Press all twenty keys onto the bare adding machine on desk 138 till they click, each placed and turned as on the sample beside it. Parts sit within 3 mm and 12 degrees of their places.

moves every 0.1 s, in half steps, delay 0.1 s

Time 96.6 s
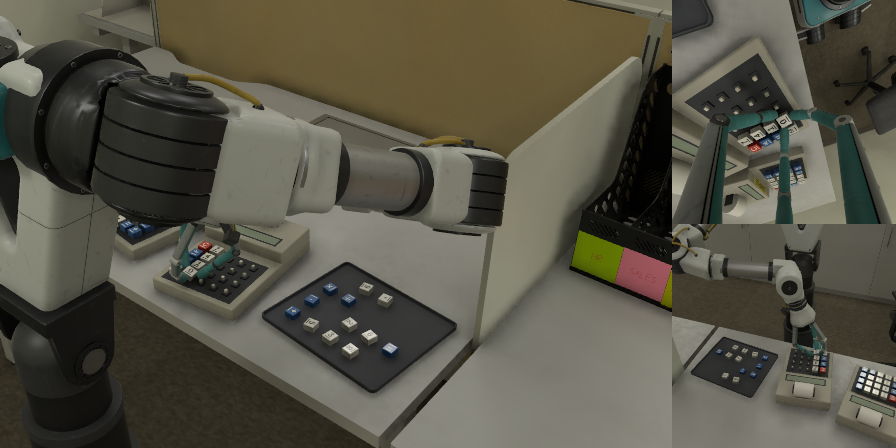C533 R442698507470594518405470496024t500482699i515509699m484510699e538618443

hold
hold
R494490500497500492500
R492480503492500484500
R485476505484500472500
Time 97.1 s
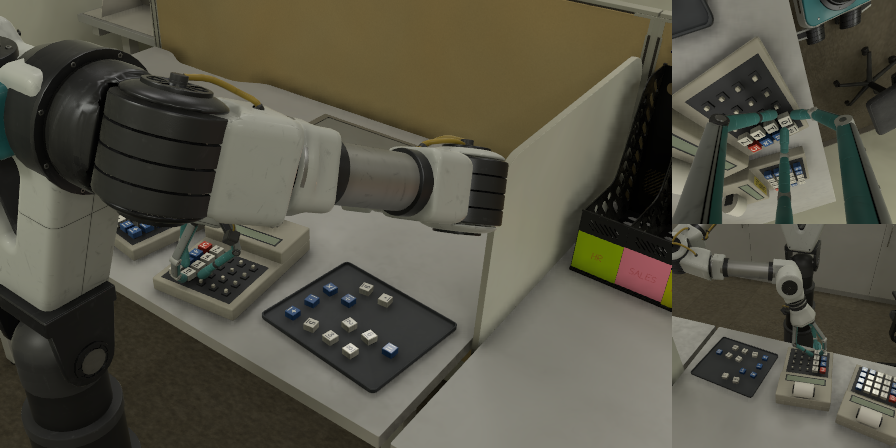C533 R442697507472594517404472497024t500481699i515509699m484510699e537617446

R484478508479500463500t500502500i499499500m501498500
R482484509475500460500t500504500i497498500m503497500
R483490506479500463500t500504500m504498500
R488496502484500474500t500504500i497499500m504498500
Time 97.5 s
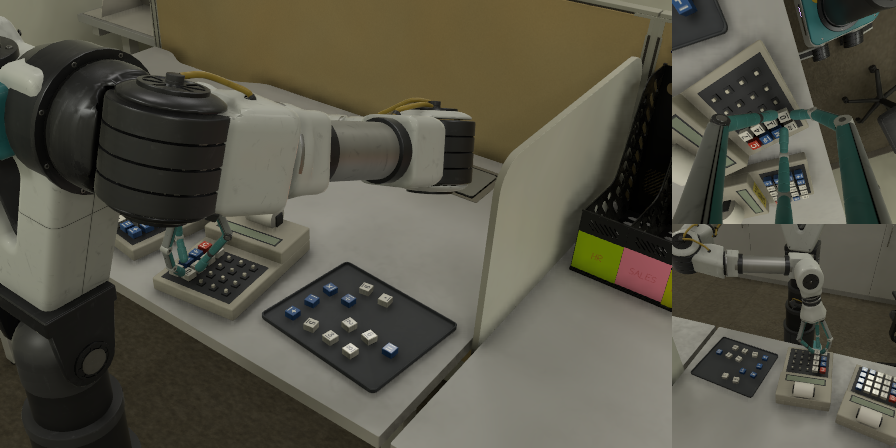C533 R441694508492600505400492499019t500484699i514507699m486508699e525610462

Rt500504500i497499500m504498500
R499502498t500504500i497498500m504498500
R499504498t500504500i497498500m504498500
R499508498t500504500i497498500m504498500
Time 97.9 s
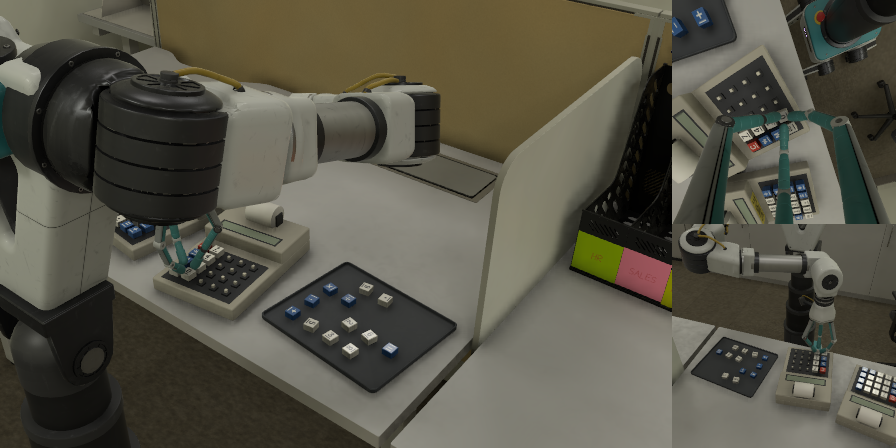C533 R441695507500600500400500499009t500489699i510506699m491506699e521609466

R498514501t500504500i497498500m504498500
R498518501t500504500i497498500m504498500
R496520501t500504500i497498500m503498500
R497520499i497499501m503497501
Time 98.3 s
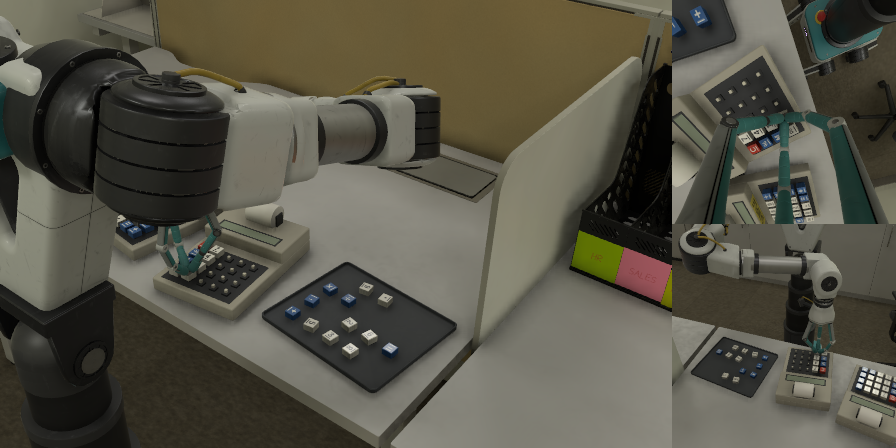C533 R441696508500600500400500499001t500494699i507504699m495504699e521610466

Rt500504500
Ri496498500m503497500
R497520499t500502499i498499499m502498499
Rt500504498i495497498m505496498
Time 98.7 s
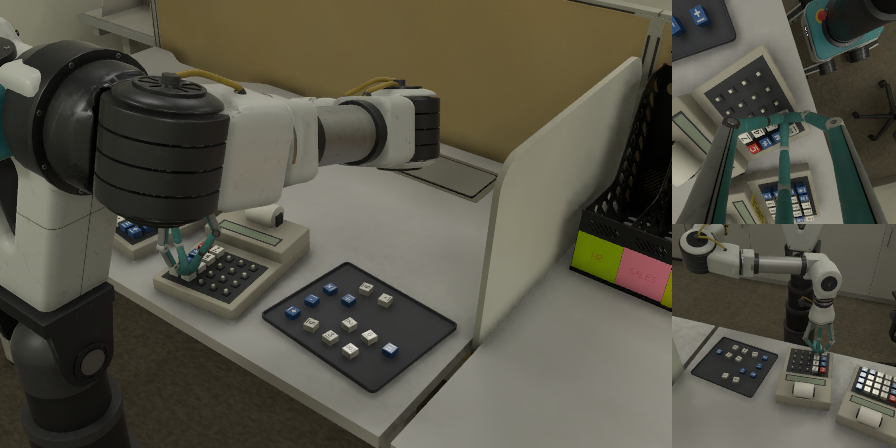C533 R441696508500600501400500499000t500494700i507503700m495504700e521610466

hold
R497510499i495498499
R497496499
R504488494500502500500t500502499i497499499m503498499
